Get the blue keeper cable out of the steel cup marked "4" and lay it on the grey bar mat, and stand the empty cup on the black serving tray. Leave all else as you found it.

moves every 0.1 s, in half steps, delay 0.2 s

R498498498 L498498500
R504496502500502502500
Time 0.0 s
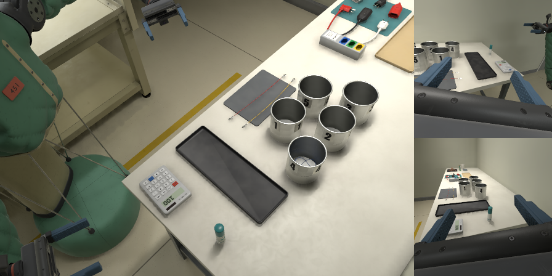C554 R428667306588507547548475416110e328773310 L455674480535507407407512466110e357699625

R515494507500506504500
R536490518503514510500
R562488532506522516500
R579486546506528516500e558476476
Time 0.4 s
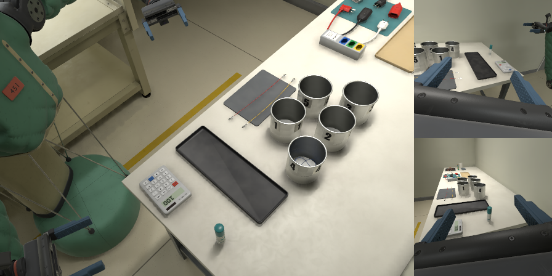C554 R432666308590510543544477413110e329771307 L455674480535507407407512466110e357699625

R588490555508530515500e575478490
R589496561507528513500e585482503
R587500565509526513500e588486515
R584508570509524511500e589492527
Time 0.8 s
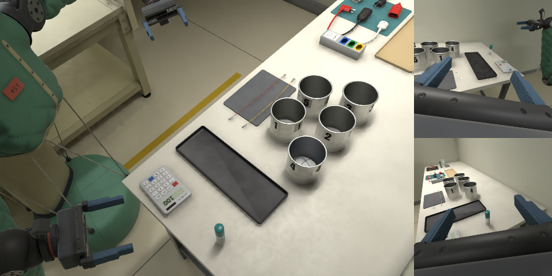C554 R449665319595519526529486405110e342767304 L455674480535507407407512466110e357699625

R580512572507522509500e586494539 L496496498
R578518572505518510500e584500552 L496496498
R578522572505516510500
R578528574507514507500
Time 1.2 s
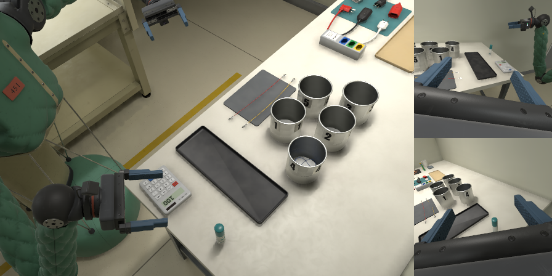C554 R467667333596525512515492401110e360766311 L455674480535507407407512466110e357699625

R576532573505512508500
R574534571505510508500
R574538571505510508500
R565536562503508506500e536498535
